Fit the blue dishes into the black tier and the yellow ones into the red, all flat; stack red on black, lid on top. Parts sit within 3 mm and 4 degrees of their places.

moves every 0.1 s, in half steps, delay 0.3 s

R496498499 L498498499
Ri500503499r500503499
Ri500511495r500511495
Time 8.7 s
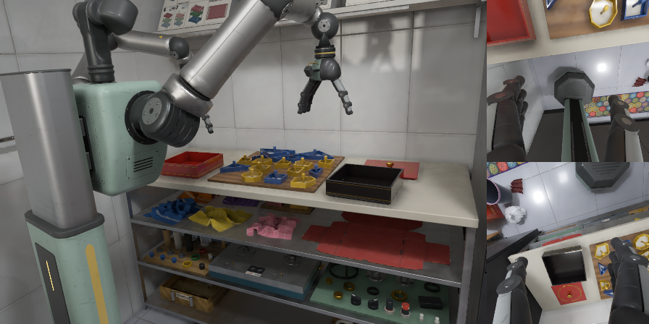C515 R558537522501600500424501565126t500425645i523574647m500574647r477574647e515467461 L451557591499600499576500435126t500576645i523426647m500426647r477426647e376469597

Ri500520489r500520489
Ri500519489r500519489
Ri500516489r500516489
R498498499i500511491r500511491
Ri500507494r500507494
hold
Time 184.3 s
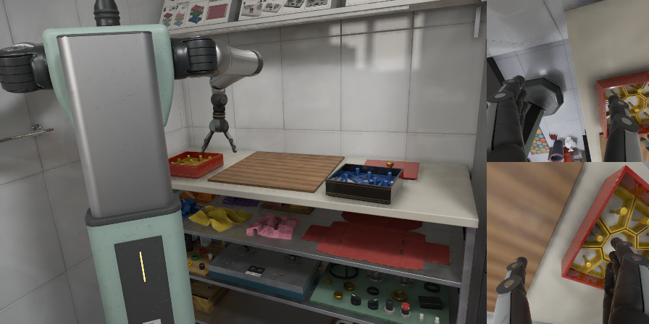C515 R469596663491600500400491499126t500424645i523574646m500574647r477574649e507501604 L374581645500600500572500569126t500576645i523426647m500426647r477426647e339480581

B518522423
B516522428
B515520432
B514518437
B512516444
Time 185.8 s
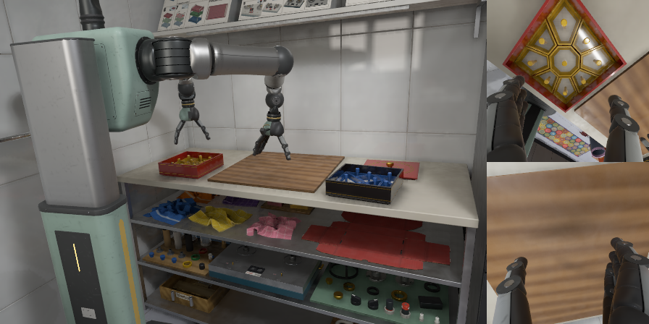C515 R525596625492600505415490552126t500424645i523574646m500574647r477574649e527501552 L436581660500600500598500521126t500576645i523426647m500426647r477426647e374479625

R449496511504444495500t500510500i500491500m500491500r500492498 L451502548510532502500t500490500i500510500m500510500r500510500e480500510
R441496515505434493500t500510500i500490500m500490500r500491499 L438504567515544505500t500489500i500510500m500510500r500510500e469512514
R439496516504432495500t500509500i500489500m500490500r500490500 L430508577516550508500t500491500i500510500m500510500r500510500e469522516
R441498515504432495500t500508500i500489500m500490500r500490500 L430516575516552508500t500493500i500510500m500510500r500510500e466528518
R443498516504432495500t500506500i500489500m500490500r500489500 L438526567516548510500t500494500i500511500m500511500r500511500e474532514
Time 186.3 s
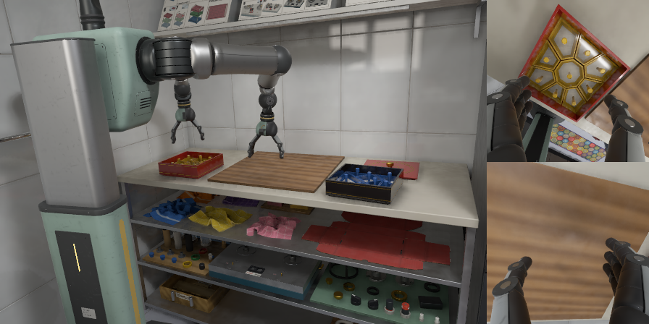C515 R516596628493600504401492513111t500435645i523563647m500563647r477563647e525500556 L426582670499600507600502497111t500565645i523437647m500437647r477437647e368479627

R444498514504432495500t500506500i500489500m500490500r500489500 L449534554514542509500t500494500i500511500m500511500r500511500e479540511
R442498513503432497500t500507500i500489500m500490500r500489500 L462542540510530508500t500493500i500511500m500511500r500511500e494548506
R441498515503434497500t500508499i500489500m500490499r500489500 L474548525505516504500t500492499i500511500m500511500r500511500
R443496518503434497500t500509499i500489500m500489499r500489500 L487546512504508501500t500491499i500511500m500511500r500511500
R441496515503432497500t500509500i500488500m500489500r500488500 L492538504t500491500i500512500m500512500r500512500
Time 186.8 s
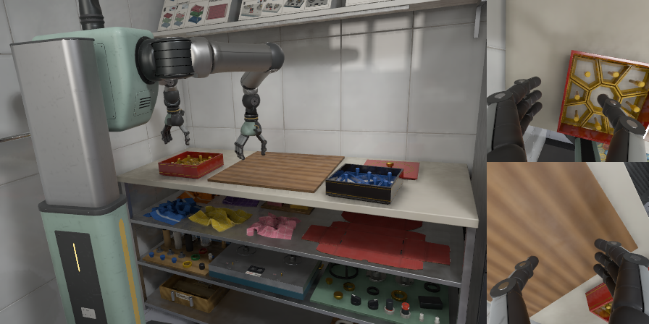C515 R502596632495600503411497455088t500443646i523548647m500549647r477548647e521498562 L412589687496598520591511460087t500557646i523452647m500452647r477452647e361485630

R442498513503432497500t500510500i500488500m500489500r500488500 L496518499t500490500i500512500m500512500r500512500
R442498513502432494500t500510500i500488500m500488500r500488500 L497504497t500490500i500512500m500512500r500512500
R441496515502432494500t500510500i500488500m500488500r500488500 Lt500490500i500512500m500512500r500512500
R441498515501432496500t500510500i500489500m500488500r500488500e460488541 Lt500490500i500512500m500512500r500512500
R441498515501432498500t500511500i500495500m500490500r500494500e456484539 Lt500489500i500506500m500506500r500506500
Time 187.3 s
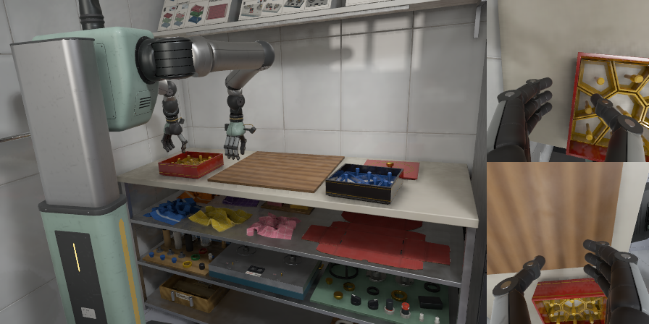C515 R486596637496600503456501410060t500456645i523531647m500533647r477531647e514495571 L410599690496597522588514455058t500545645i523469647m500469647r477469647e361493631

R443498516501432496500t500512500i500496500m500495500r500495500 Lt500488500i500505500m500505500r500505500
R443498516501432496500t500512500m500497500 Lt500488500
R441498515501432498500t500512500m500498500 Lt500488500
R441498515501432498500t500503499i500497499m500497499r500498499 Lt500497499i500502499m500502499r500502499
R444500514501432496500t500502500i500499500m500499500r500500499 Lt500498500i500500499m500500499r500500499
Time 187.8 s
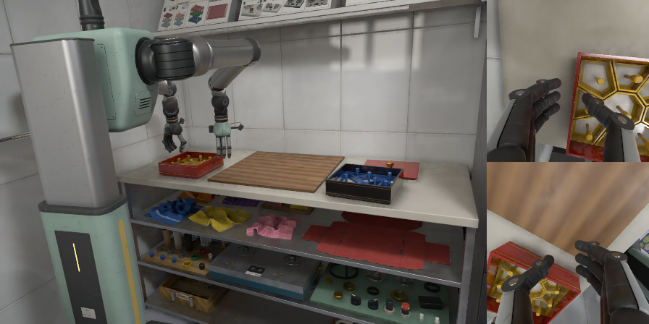C515 R471596641498600502519502402031t500470645i523519647m500519647r477519647e503491580 L410598690496597522588514455031t500530645i523481647m500481647r477481647e361493631

R444500514501432498500t500503500 Lt500497500
R444502514501434498500t500503499i500499500r500499500 Lt500496499i500501500m500501500r500501500
R454510511501448498500t500504499m500499500 Lt500496499i500502500m500502500r500502500
R466514507501466498500t500501500i500501500m500500501r500501501 Lt500499500i500499501m500499501r500499501
R482510502500482500500t500501500i500501500m500501500r500501500 Lt500497499i500501500m500501500r500501500
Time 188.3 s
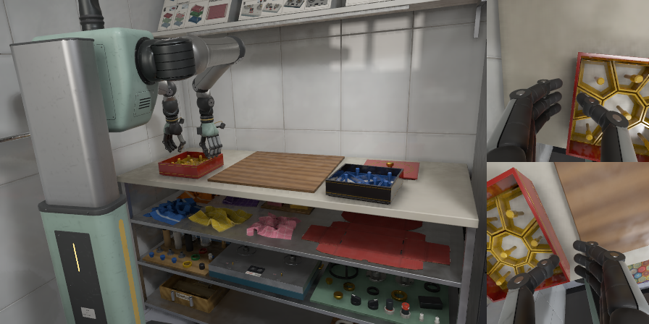C515 R454597646500600501579501439021t500479645i523517647m500517647r477517646e486488590 L410598690496597522588514455021t500521645i523483646m500483646r477483646e361493631

R494502498r500501500 Lt500499500i500499500m500499500r500499500
hold
hold
hold
Rm500499500
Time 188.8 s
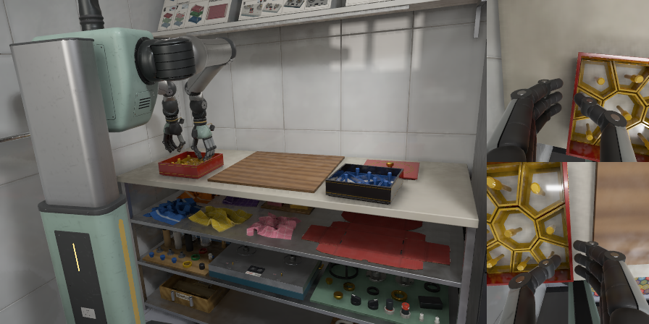C515 R449599648501600501588500453020t500480645i523517647m500518647r477517646e481488592 L410599690496597522588513455018t500519644i523483646m500483646r477483646e361493631

R501500498
R501500496 L501498496
hold
R501498496
hold
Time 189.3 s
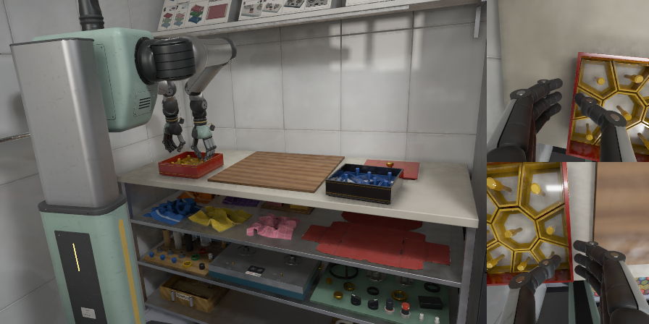C515 R449599648500600501588500452019t500480645i523517647m500517647r477517646e482488592 L409598690496597522588513455018t500519644i523483646m500483646r477483646e361493631

hold
R501506496 L508510496
R504516495498500499500 L516522497498502499500
R504528495 L511534498
R501534498 L503538497
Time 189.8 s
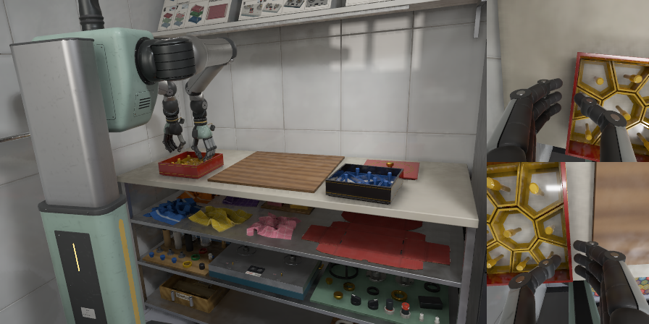C515 R450600647501600501588500452019t500480645i523517647m500517647r477517646e482489592 L410599690496597522588513455018t500519644i523483646m500483646r477483646e362494630

R499530497 L499532497
R499518497 L499520497
R499510496 L499508497
L498502495
hold
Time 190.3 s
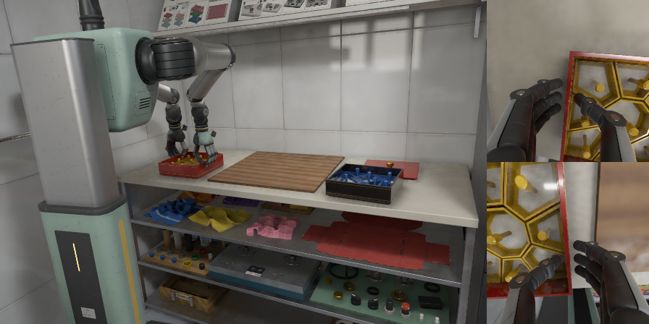C515 R450607647501600500588499452019t500480645i523517647m500517647r477517646e480493592 L412608690497598521588513454018t500519644i523483646m500483646r477483646e366500629

Rt500501500i500498500m500498500r500499500 Li500501500m500501500r500501500
Rt500504500i500495500m500495500r500495500 Lt500496500i500505500m500505500r500505500
Ri500495500
Rt500504500i500495500m500495500r500495500 Li500505500m500505500r500505500
Rt500504500i500495500m500495500r500495500 Lt500496500i500505500m500505500r500505500
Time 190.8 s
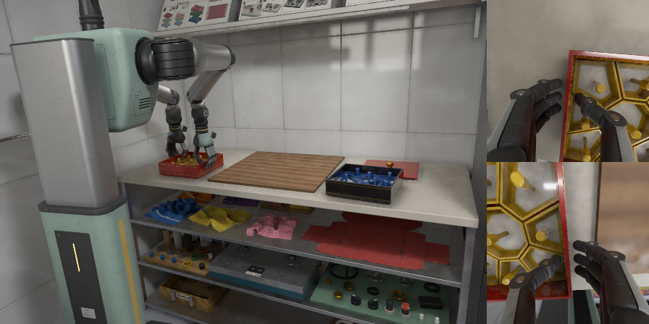C515 R450608647501600500588499452018t500481645i523517647m500516647r477517646e480494593 L412609690497598521588513454018t500519644i523483646m500483646r477483646e366501629

Rt500504500i500495500m500495500r500495500 Lt500496500i500505500m500505500r500505500
Rt500504500i500495500m500495500r500495500 Li500505500m500505500r500505500
Rt500504501i500499500m500499500r500495500 Lt500496501i500502500m500505500r500505500
Rt500504501r500500499 Lt500498501i500499500m500500499r500501500
Rt500503498i500496498m500496498r500498498 Lt500494497i500504498m500504498r500503498
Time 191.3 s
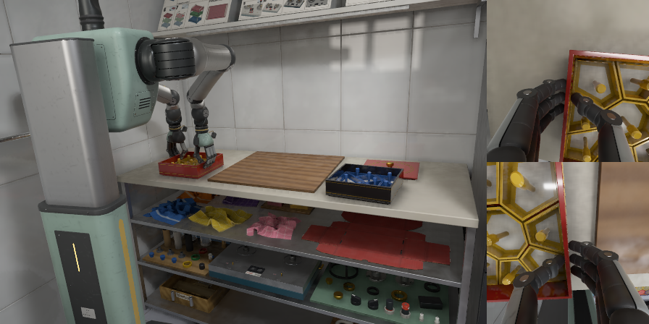C515 R450608647501600500588499452005t500486645i523510647m500510647r477510647e480494593 L412609690497598521588513454005t500513644i523490647m500490647r477491647e366501629

Rt500510495i500492497m500492497r500493497 Lt500488493i500508496m500507496r500507496
Rt500515491i500488495m500488495r500489496 Lt500483490i500512495m500511495r500511495
R499494497t500516491r500489496 L499494497t500484492i500511496
R498482499t500517491i500488495m500489495 L499482497
R498466499 L499466497m500510496
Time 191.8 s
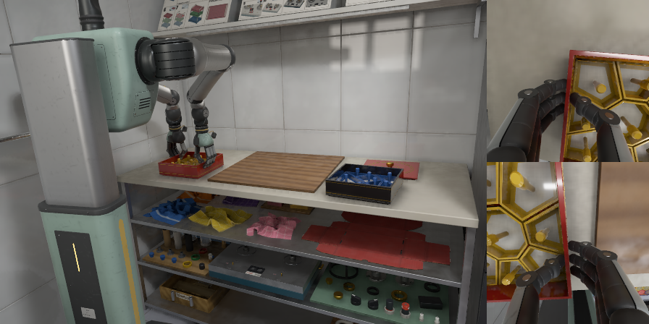C515 R451608647501600500588499452001t500489645i523508647m500508647r477508646e480494593 L412609690497598521588513454001t500511644i523492646m500492646r477492646e366501629

R498444499 L499442496
R498426499 L500424494500498500500t500484492
R502420505502494501500 L492422493500492500500
R506428513502486501500 L487430489500486500500
R506446519500484500500 L486448493500486500500
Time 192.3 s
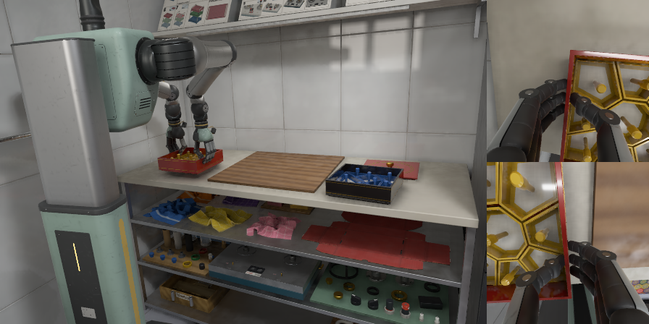C515 R451601647501600500588499452001t500489644i523508647m500508646r477508646e482491592 L412601690497598521588513454001t500511644i523492647m500492646r477492646e364497630

R501460520500488500500 L488464498500488500500
R498478510500494500500 L492480497498492499500
hold
R498492499
hold
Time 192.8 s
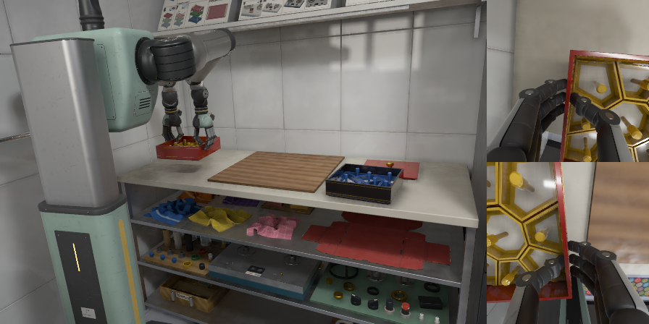C515 R452587651501600500592499461001t500489644i523508647m500508646r477508646e481481591 L409588690494598521592513464001t500511644i523492647m500492646r477492646e360487631

hold
B500495496
B501487491
B502478485
B502469479
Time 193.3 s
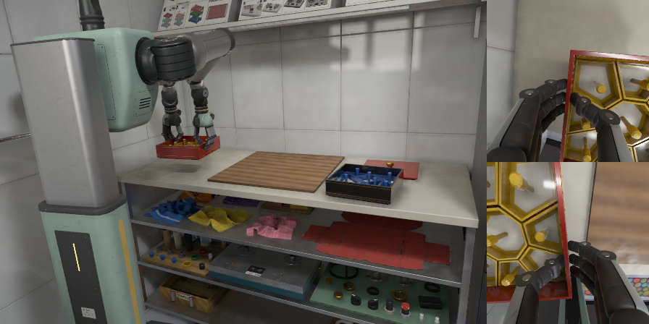C515 R453587651501600500592499461001t500489644i523508647m500508646r477508646e482481591 L409588690494598520593513465001t500511644i523492647m500492646r477492646e361487631

R508494496501500503500 B502460473
R504494495 B503453468
B503446464
B503442460
B503437457
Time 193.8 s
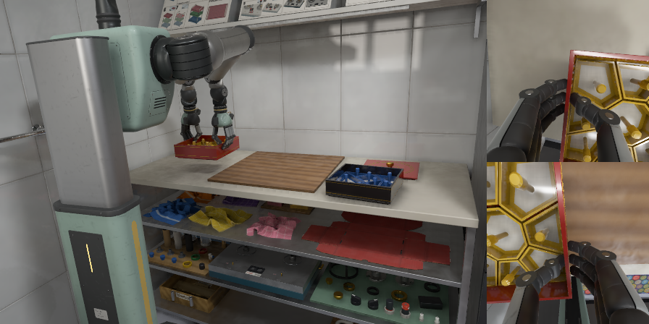C515 R478587642501600499589499455001t500489644i523508647m500508646r477508646e499481581 L438588684496598520590513458001t500511644i523492647m500492646r477492646e380487629

B503434455
B503432454
B503431452
B503431453
B502434455
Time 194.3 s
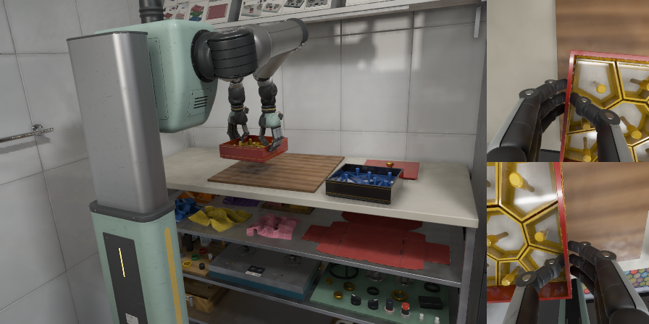C515 R530587616501600499581499441001t500489644i523508647m500508646r477508646e540481554 L497588664499598521582513444001t500511644i523492647m500492646r477492646e430487619

B502437456
B503442460
L494494498501500498500 B503446463
B502453468
B502461473
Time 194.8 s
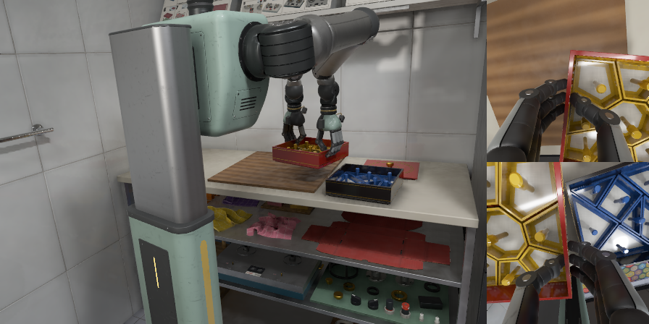C515 R581587578500600500569500428001t500489644i523508647m500508646r477508646e580481515 L557588631502598521571513431001t500511644i523492647m500492646r477492646e483486599

B502468478
B502477484
B501486491
hold
hold
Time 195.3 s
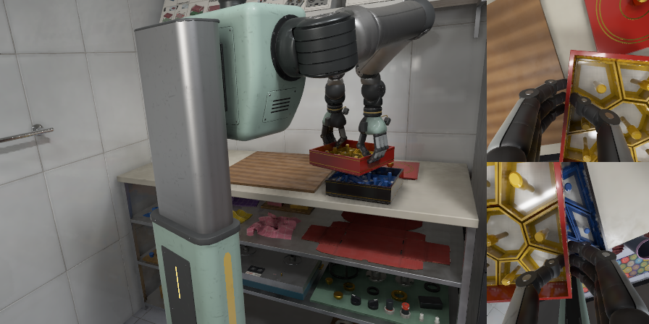C515 R608587551500600500561500421001t500489644i523508647m500508646r477508646e602481486 L590587606505598521563513424001t500511644i523492647m500492646r477492646e515486581

hold
hold
hold
L501494492
hold
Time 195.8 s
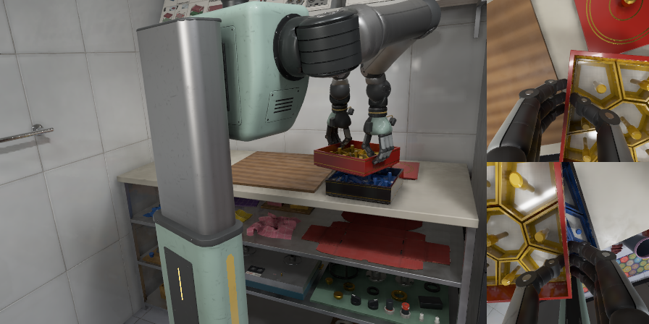C515 R610587549500600499561499421001t500489644i523508647m500508646r477508646e605481482 L592588604505598521563513423001t500511644i523492647m500492646r477492646e520487578

hold
hold
R507494511500488500500 L484492503500488500500
R515492523500476500500 L472492507500476500500
R519492535501470498500 L465494509501470498500
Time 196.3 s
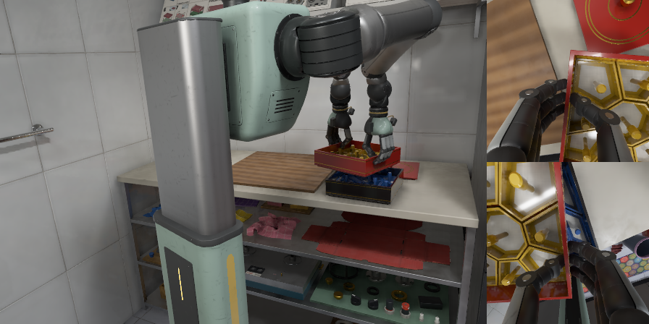C515 R610587549500600499561499420001t500489644i523508647m500508646r477508646e605481482 L592588604505598521563513423001t500511644i523492647m500492646r477492646e520487578

R520494539503468499500e468524542 L463494508501468498500
R517494536502470501500 L464494504500470500500
R513494528502476501500 L475494499500476500500
R505494515503484499500 L484496496500486500500
L495492496
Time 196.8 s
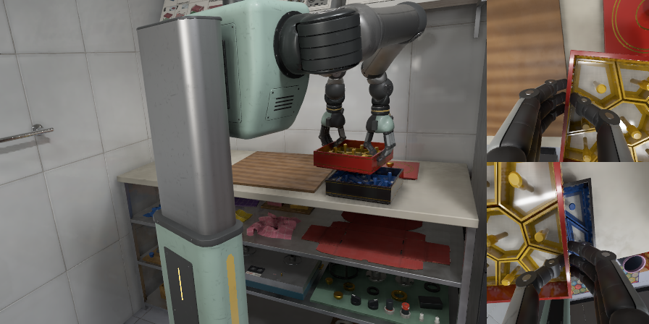C515 R616586558500600499579499439001t500489644i523507647m500508646r477508646e598483491 L584587607500598522581513442001t500511644i523492647m500492646r477492646e516485582

hold
hold
R502494484 L505494481
R506496466e521504478 L508496465
R512498449 L515498446
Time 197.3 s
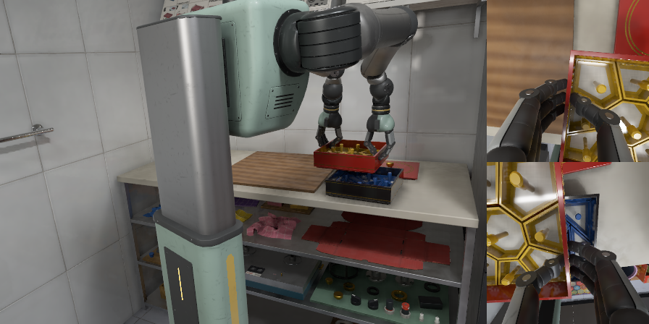C515 R617586560501600500583499445001t500489644i523508647m500508646r477508646e596484493 L582587607498598522584513448001t500511644i523492647m500492646r477492646e515486583

R514498437 L517498434
R517496434 L519496430
R514500437 L517500436
R510504448 L513506447
R507508462 L508510460
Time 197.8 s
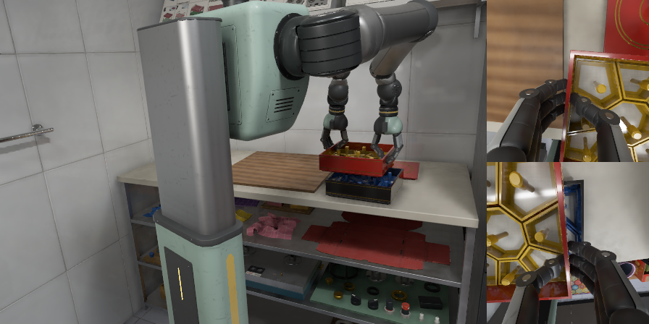C515 R621587548501600500583499445001t500489644i523508647m500508646r477508646e607482481 L586588594498598522584513447001t500511644i523492647m500492646r477492646e519487579

R500512481 L504512478
R496512492 L499512491
R496512501 L497512497
R496508501i500489495m500490496 L496508499
R496504499 L499502497
